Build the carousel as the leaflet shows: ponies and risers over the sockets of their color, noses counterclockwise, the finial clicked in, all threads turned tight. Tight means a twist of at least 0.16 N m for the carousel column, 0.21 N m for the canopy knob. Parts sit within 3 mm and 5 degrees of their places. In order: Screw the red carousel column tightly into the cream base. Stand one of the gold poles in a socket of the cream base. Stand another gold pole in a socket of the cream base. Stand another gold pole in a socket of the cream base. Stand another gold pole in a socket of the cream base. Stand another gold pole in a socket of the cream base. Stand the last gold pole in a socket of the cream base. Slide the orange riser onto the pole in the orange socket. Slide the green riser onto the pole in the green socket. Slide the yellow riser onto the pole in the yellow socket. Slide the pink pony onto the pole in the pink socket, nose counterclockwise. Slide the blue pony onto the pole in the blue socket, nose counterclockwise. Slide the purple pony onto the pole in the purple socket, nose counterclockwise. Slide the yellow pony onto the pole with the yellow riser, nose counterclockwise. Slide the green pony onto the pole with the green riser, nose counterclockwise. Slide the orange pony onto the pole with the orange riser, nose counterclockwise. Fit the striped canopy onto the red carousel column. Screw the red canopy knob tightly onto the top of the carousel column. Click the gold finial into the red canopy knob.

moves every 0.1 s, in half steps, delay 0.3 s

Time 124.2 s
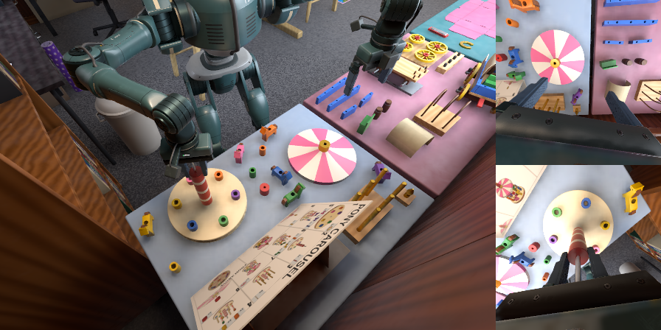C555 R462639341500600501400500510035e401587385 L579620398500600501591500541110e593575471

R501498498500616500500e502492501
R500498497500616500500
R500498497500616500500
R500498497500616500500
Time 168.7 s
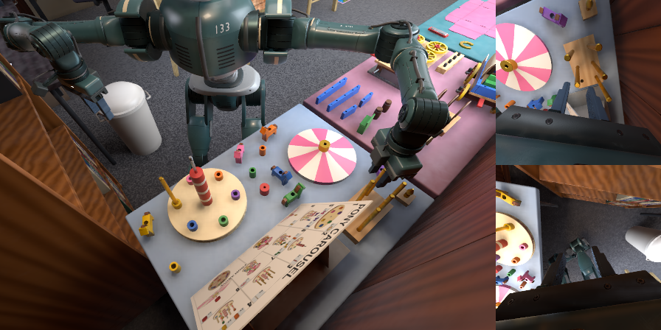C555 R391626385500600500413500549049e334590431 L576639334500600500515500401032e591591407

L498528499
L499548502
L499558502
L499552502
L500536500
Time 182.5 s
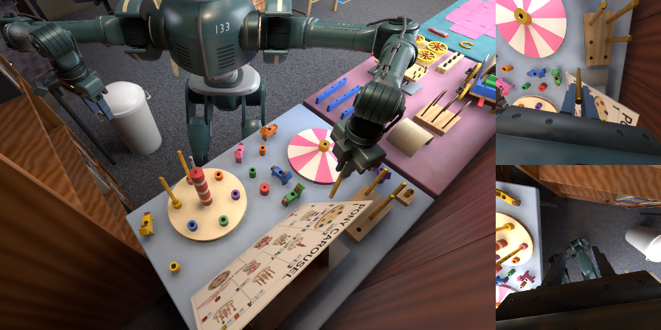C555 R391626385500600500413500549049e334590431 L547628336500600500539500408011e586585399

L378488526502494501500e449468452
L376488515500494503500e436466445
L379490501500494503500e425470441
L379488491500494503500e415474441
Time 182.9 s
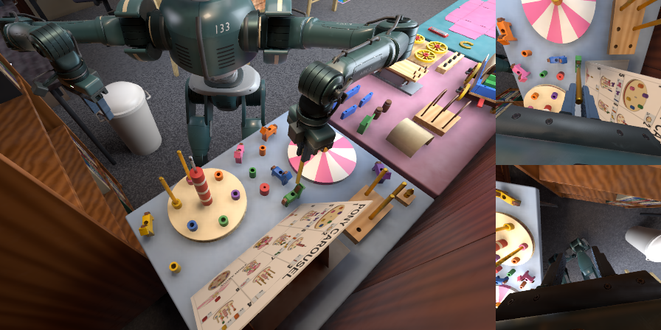C555 R391626385500600500413500549049e334590431 L523626345501600500543500410011e578580391

L380488477500494500500e403476442
L382488467500494500500e395482446
L385490456500494500500e389486454
L388494449499494502500e386492462
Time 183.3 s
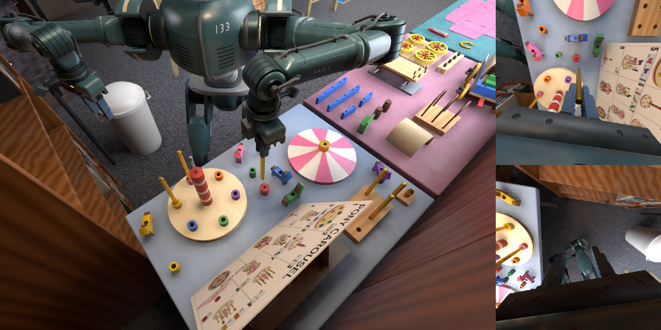C555 R391626385500600500413500549049e334590431 L498623345500600501547501412011e560574379

L395500441499494502500e384502468
L401510435499496502500e382512474
L411524433499496502500
L423538437
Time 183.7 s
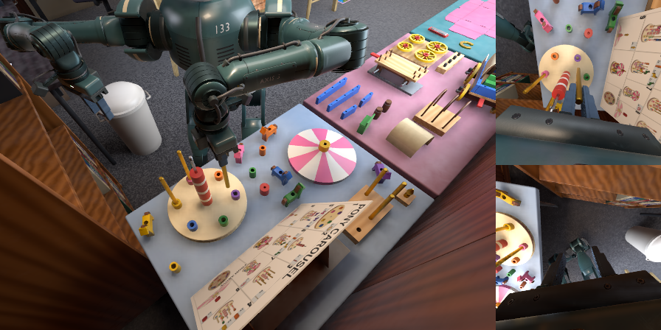C555 R391626385500600500413500549049e334590431 L474622335500600501551501414011e536572370

L443554450
L463562462
L482554477
L494538491
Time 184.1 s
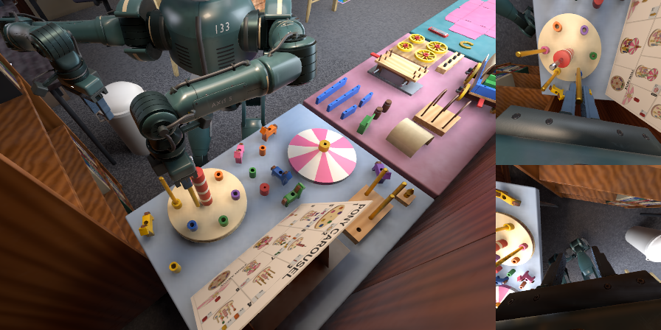C555 R391626385500600500413500549049e334590431 L457626324500600501553501415011e518577367

L500520497
hold
L501502498
hold
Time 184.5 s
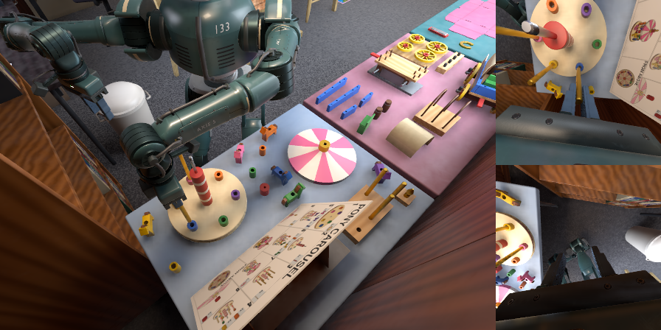C555 R391626385500600500413500549049e334590431 L452637319500600500553501415011e510584366

hold
L501506498
L502512497
L504514498
L504512498
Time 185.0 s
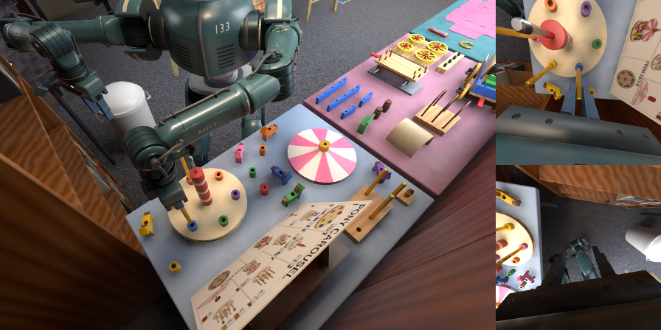C555 R391626385500600500413500549049e334590431 L452638318500600500553501415011e510584366

L501512498
L500510500
L499512502
L500514500
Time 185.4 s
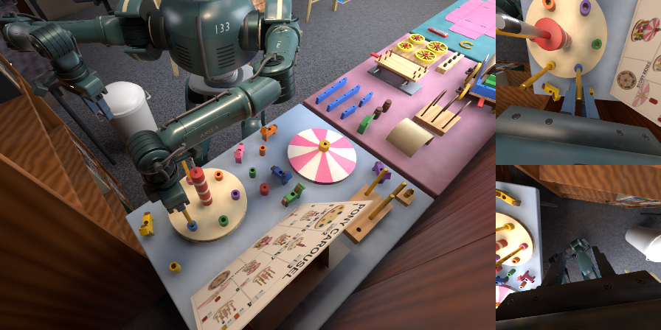C555 R391626385500600500413500549049e334590431 L453641318499600500553501415011e511586365

L500520500498498499500e500502500
L500520500e500502500
L500518500e500504500
L501514498
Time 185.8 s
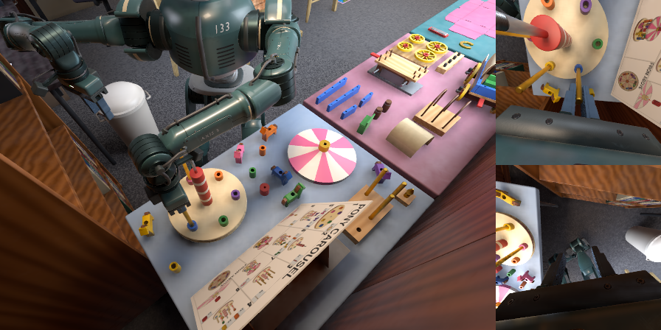C555 R391626385500600500413500549049e334590431 L452643318499600500553501415011e511587365

hold
hold
L502504501500500500514
hold
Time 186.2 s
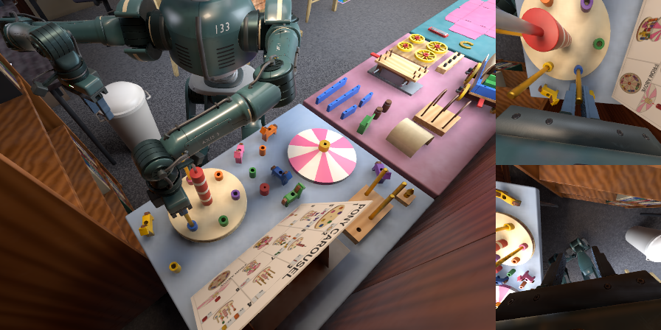C555 R391626385500600500413500549049e334590431 L452647318499600500553500415011e511588365

hold
hold
L500492500
L500480500
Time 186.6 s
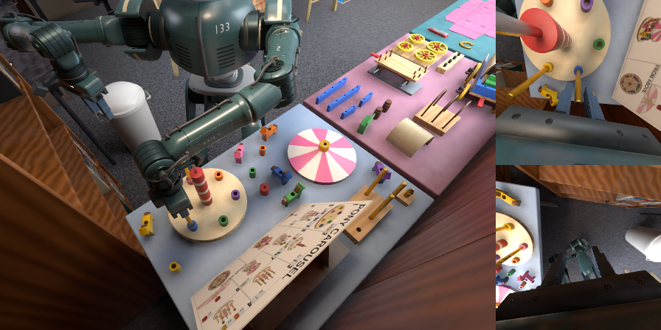C555 R391626385500600500413500549049e334590431 L453647318499600500553500415025e512588365

L498458499
L498432499
L512422501500502500507
L533428502
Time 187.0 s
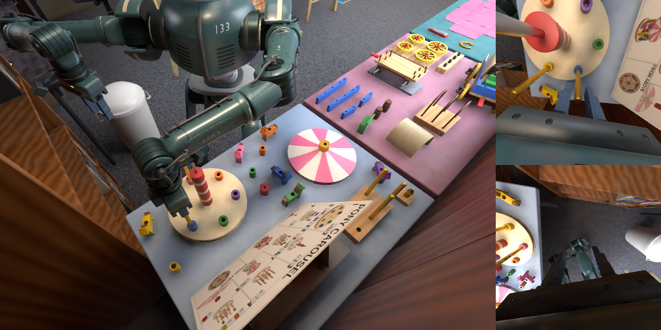C555 R391626385500600500413500549049e334590431 L453643318499600500553500415025e511586365

L563446503500502500500e558464503
L594466501500504500500e589470505
L615482504501506498500e607482508
L622488504501506498500e610490513
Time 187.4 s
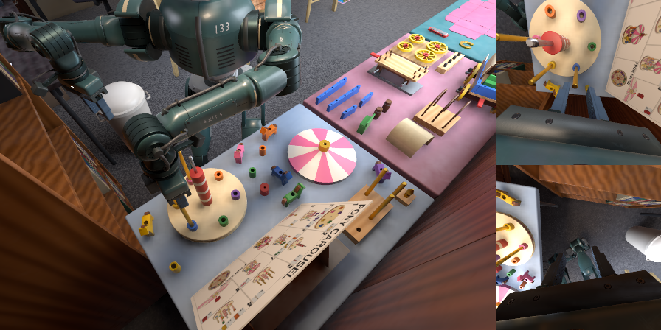C555 R391627385500600500413500549049e334590431 L459628318499600500552500415032e517579367

L622492504501506498500e606496519
L622492504500506500500e602502524
L622494504500506500500e594506528
L620494503501506498500e586504535
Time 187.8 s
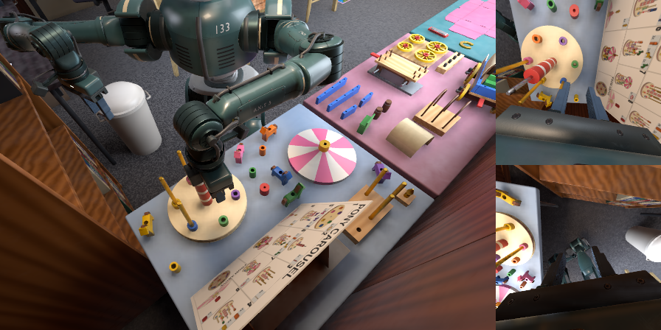C555 R391626385500600500413500549049e334590431 L484625319500600500549500413032e540576369

L620494503501506498500e580504537
L622492504501506498500e574506541
L622494504500506500500e569508542
L622494504500506500500
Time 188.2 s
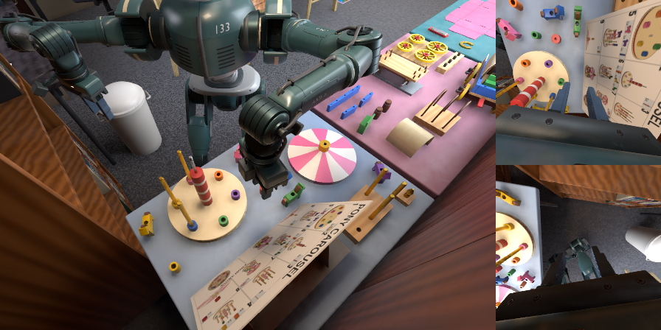C555 R391626385500600500413500549049e334590431 L509624320500600500545500410032e559577376

L622492504501506498500
L622492504501504498500
L620494503501506498500e543508540
L620494503500506500500e536506535
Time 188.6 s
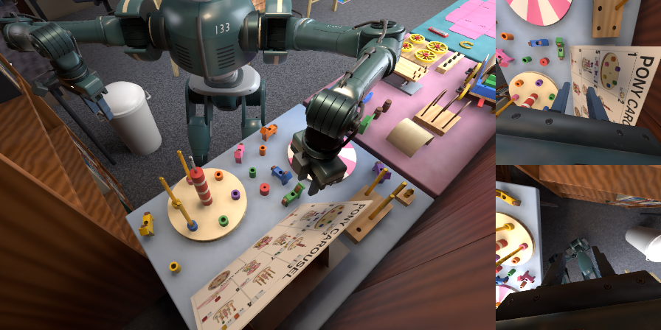C555 R391626385500600500413500549049e334590431 L535622321500600500541500409032e572579385

L621498506500506497500e532508531
L621506506500504497500e528514529
L612520504500504500500e523516522
L598536503500504500500e520518517
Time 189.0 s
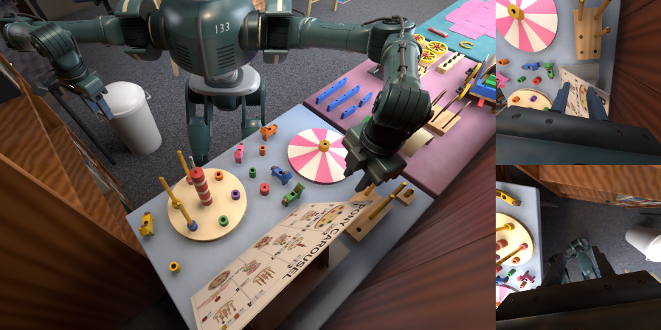C555 R391626385500600500413500549049e334590431 L560621322500600500537500407032e580581393

L576550502
L553562500
L530562500
L513548500
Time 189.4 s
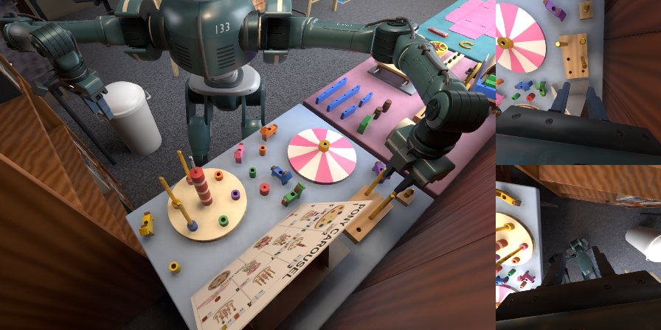C555 R391626385500600500413500549049e334590431 L581628323500600500534500406032e585585397

L503526500
L498510499
L500504500
L500502500
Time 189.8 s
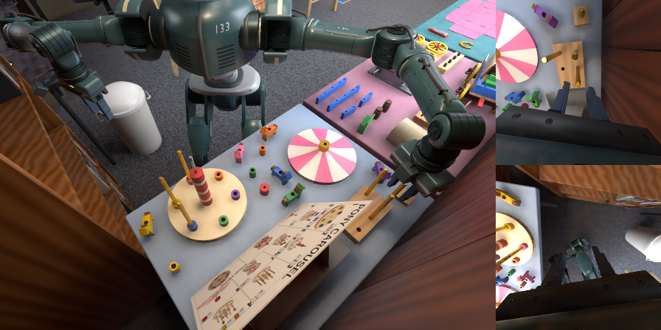C555 R391626385500600500413500549049e334590431 L585638323500600500534500406032e586589398

hold
hold
L497512500
L497526500
L497546500
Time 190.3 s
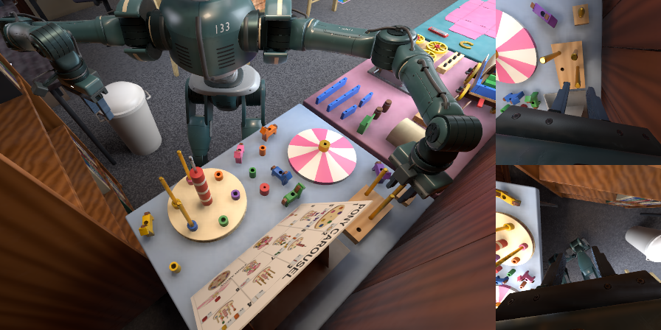C555 R391626385500600500413500549049e334590431 L585639323500600500534500406032e586589398

L499558502
L500554500502500501500
L500536500
L498518499
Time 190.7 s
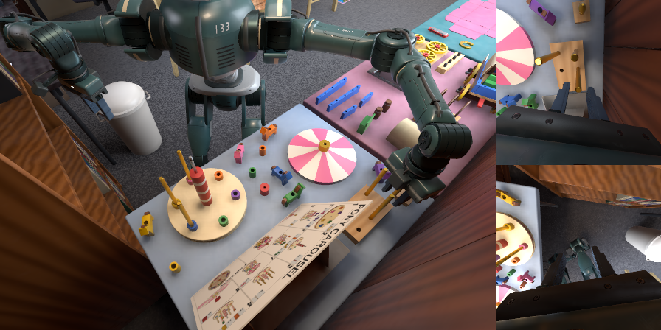C555 R391626385500600500413500549049e334590431 L584647323500600500534500406032e587592398

hold
hold
L500500500500500500468
hold
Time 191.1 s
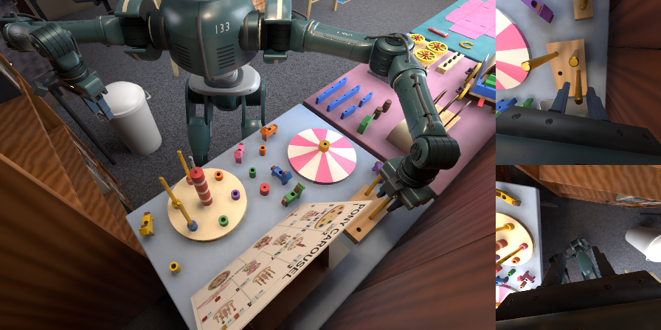C555 R391626385500600500413500549049e334590431 L584652323500600501535501406032e587594398

hold
hold
hold
hold
hold
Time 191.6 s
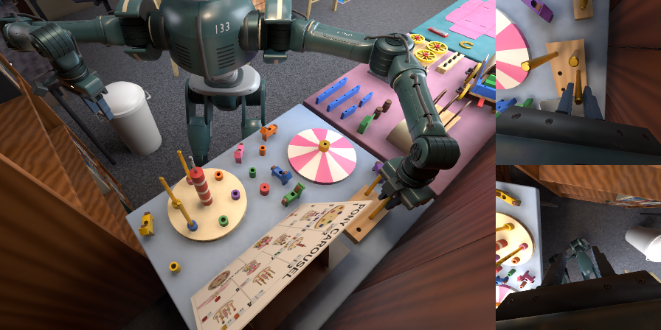C555 R391626385500600500413500549049e334590431 L584652323500600501535501406011e587594398

hold
L500488500
L500474500e499486502
L500462500e499484502
L497454500e497480500
L480446507500502500500
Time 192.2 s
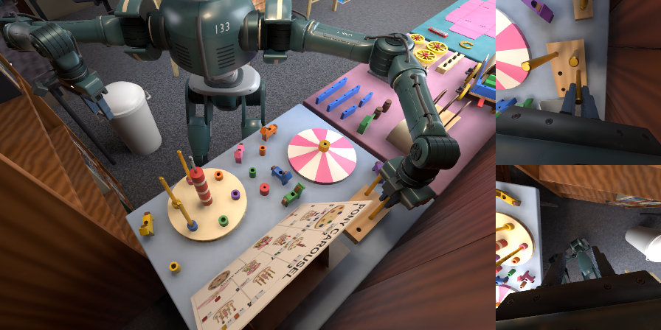C555 R391626385500600500413500549049e334590431 L584651323500600501535501406011e587593398

L456442515500504500500
L422454527500504500500
L395470533500506500500
L380484540500506500500
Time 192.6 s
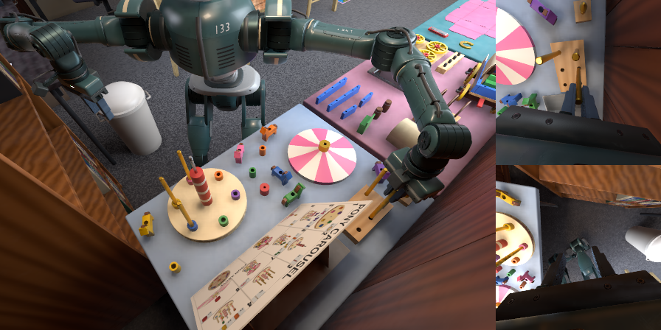C555 R391626385500600500413500549049e334590431 L581641324500600500534500406011e587589399

L377488540500506500500e495488496
L376492542502506501500e490488487
L376492539502508501500e483484480
L374494541500508503500e476482472
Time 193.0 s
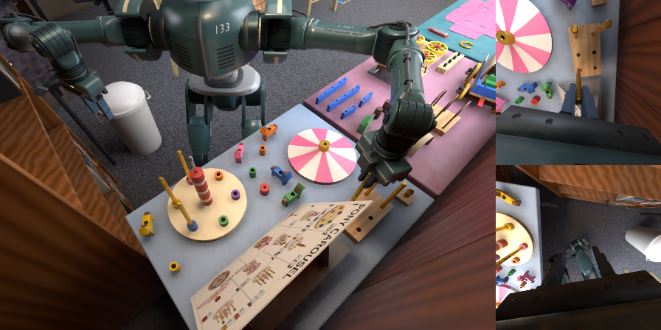C555 R391626385500600500413500549049e334590431 L560635331501600500530500405011e587588400

L377492540500508503500
L376492542502506501500
L376492542502506501500
L377492540500508500500e446474452
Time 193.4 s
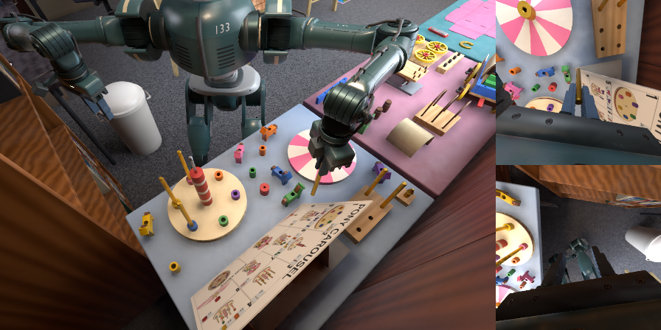C555 R391626385500600500413500549049e334590431 L534633340500600500525500403011e583584395

L377490540499508502500e436468452
L377490540500506503500e429470451
L377492540502506501500e419472451
L380494540502506501500e412476454
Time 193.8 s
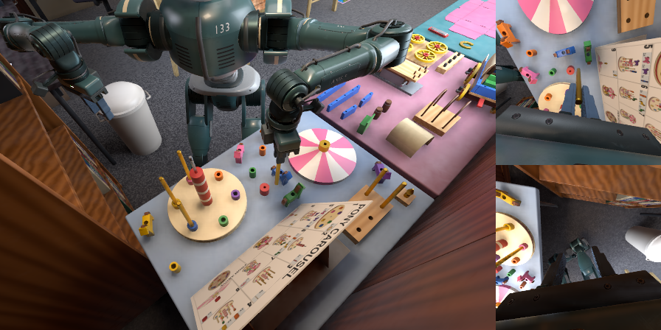C555 R391626385500600500413500549049e334590431 L512631347500600500521500402011e575581387

L383498539499506502500e408480459
L399514534e418492466
L420530527502504501500e430502473
L454536515502502501500
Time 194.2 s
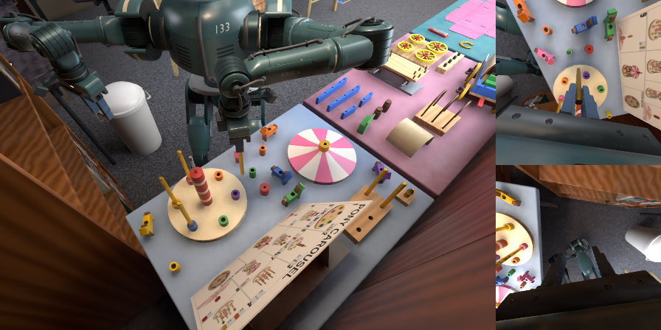C555 R391626385500600500413500549049e334590431 L483630356500600501516501401011e553573375

L482532504
L497522500
hold
hold
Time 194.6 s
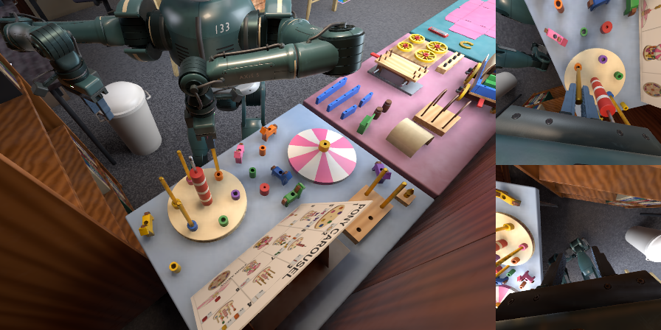C555 R391627385500600500413500549049e334590431 L469634361500600501514501401011e543574371

L503500500
hold
hold
hold
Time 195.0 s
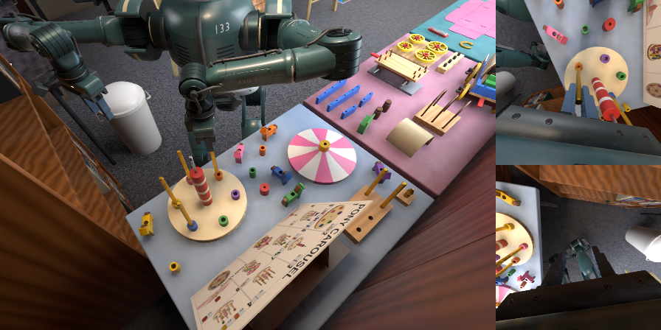C555 R391626385500600500413500549049e334590431 L469637361500600501514501401011e543575370

L503506500
L504512501
L504514501
L503512500
L500510500
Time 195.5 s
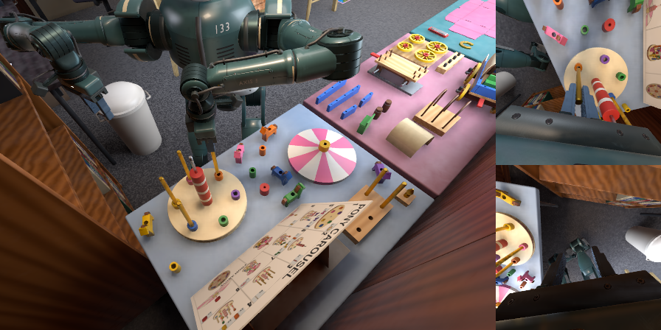C555 R391626385500600500413500549049e334590431 L469638361500600501514501401011e544576370

L500510500
L500510500
L500512500
L500518500
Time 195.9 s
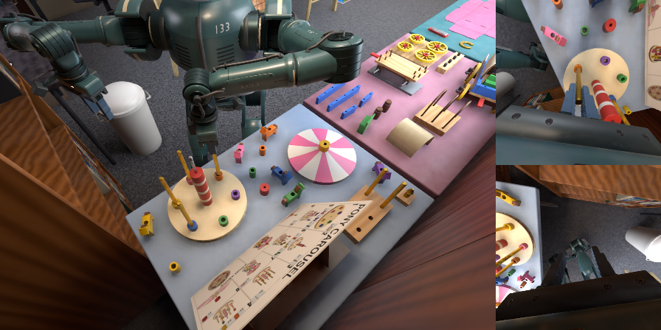C555 R391626385500600500413500549049e334590431 L470641361500600501514501401011e544577370

L502524501
L502520501
L501514498
hold
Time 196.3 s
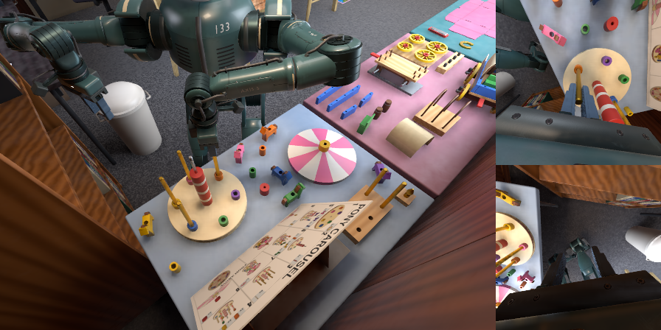C555 R391626385500600500413500549049e334590431 L470644361499600501514501401011e544579369

hold
hold
L502500501500500497514
hold
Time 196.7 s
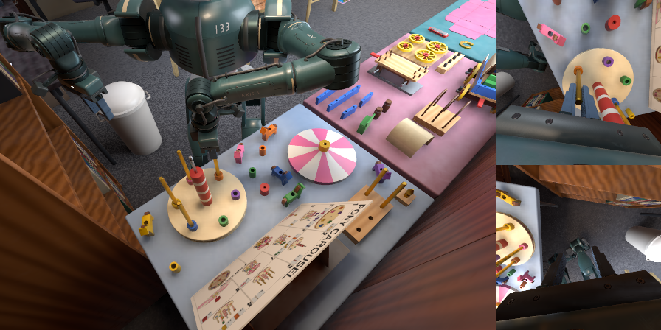C555 R391626385500600500413500549049e334590431 L470646361499600501514501401011e544580369

L500500500
hold
L500494500
L500480500
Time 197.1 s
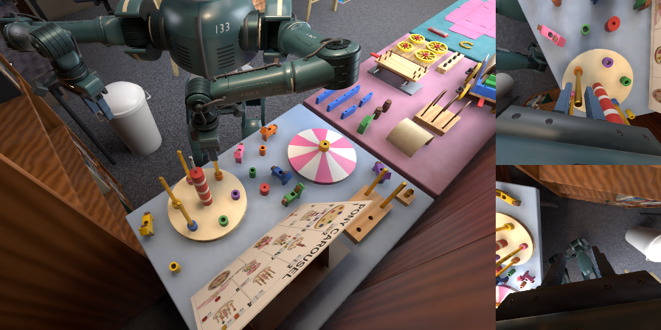C555 R391626385500600500413500549049e334590431 L470646361500600501514501401025e544580369

L503460500e506476509
L508438499e512466514
L524428498500498500507e526468519
L545432494500496500500e544476525
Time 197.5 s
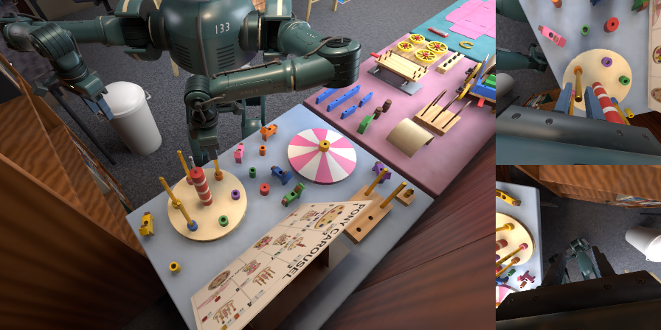C555 R391626385500600500413500549049e334590431 L470644361500600501514501401025e544579369

L571448489500496500500e564490531
L594464485500496500500e578498539
L610482483500494500500e592510547
L619496482500492500500e592518554
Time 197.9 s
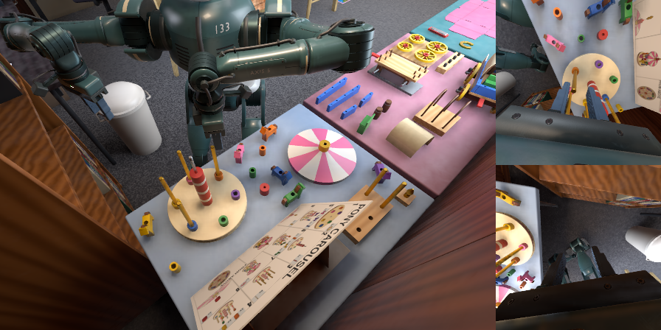C555 R391627385500600500413500549049e334590431 L479629360500600500516500401032e553573375

L620504480501494498500
L620508480501494498500
L620510480501494498500
L620510480498492499500
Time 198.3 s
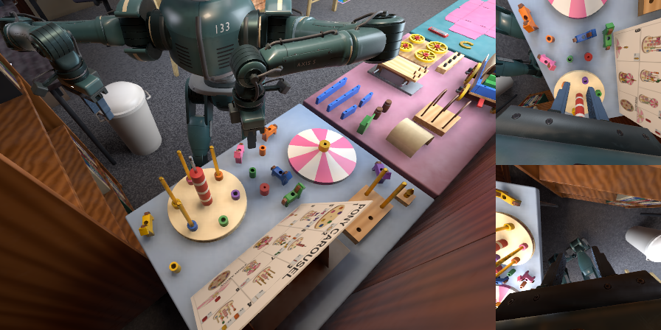C555 R391626385500600500413500549049e334590431 L500626357499600500520500402032e567575383

L620510480500492497500
L620510480500494497500e547528560
L620510480501494498500e540524557
L619508482500494500500e532524551
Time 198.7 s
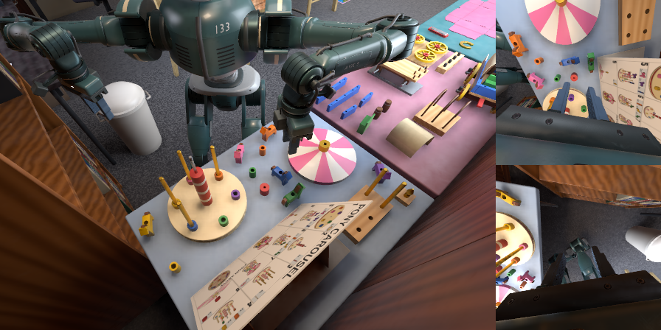C555 R391626385500600500413500549049e334590431 L528629352500600500525501403032e586584399

L619510482500492500500e527524548
L620510480498492499500
L620508480500494497500
L619508482500494497500
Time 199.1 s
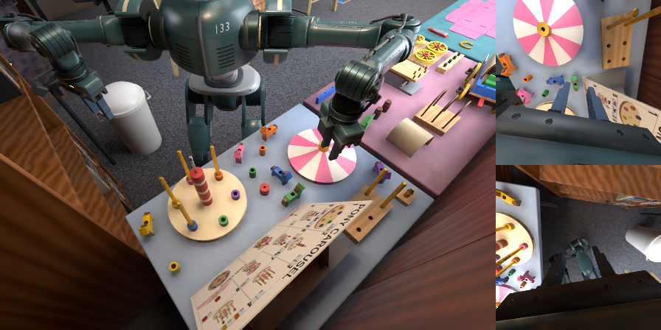C555 R391627385500600500413500549049e334590431 L553631348499600501530501404032e593590410

L610512483
L596518485500496500500
L567520488
L533524492
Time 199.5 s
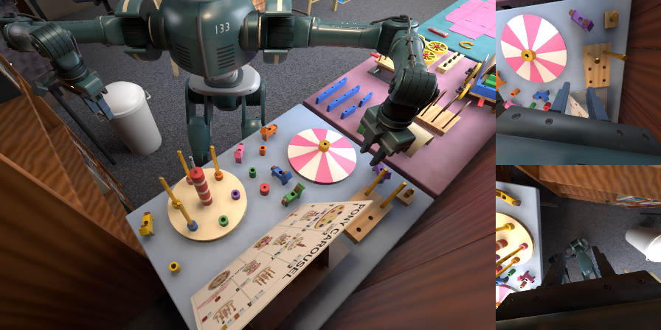C555 R391626385500600500413500549049e334590431 L578633345500600501533501406032e595593416

L511520496
L501512498500500497500
hold
hold
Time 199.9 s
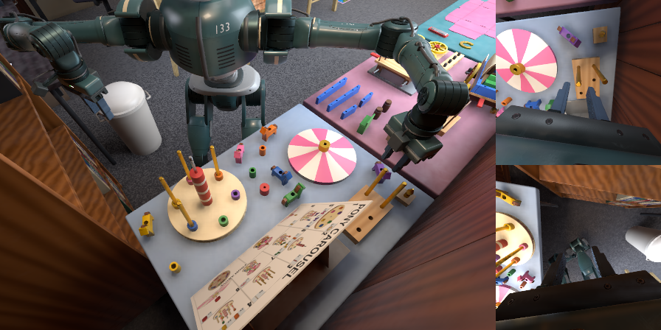C555 R391626385500600500413500549049e334590431 L587637343499600501534501406032e596594416

hold
hold
L497512500
L494526498
L494548498
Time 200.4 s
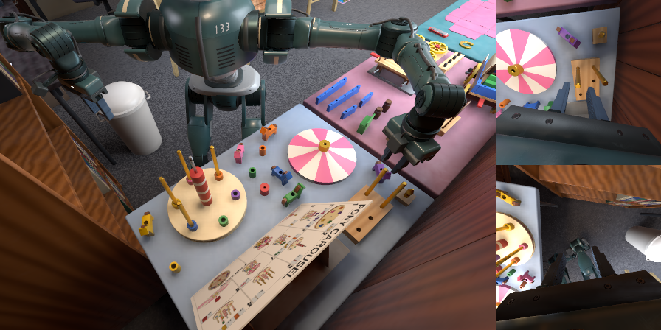C555 R391626385500600500413500549049e334590431 L587638343501600501535500406032e596594417

L496560499
L497556500
L500538500499502502500
L500520500
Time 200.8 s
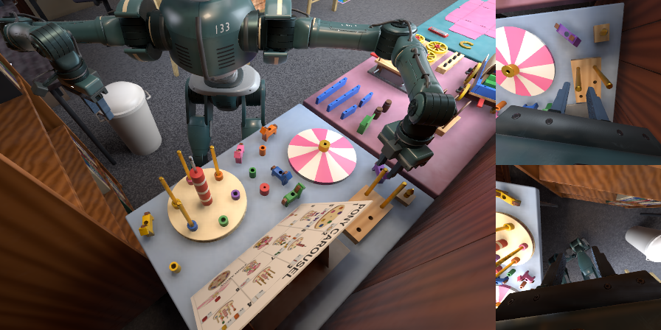C555 R391626385500600500413500549049e334590431 L586647343501600501535501406032e596596417

hold
hold
L500500500500500500468
hold
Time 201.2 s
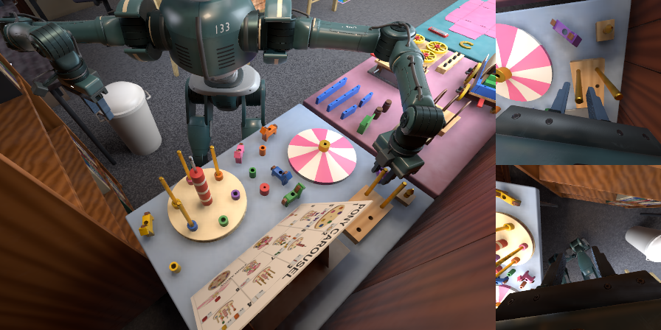C555 R391626385500600500413500549049e334590431 L586652343500600500534500406032e596597417

hold
hold
hold
hold
hold
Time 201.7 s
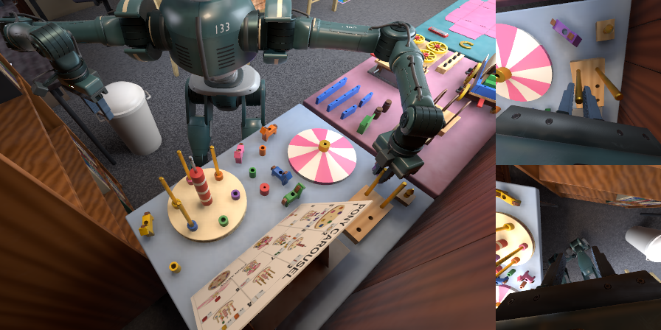C555 R391626385500600500413500549049e334590431 L586652343500600500534500406011e596597417

hold
L500488500
L500476500
L500464500e497484500
L498456499e498484499
L490442497500498500500
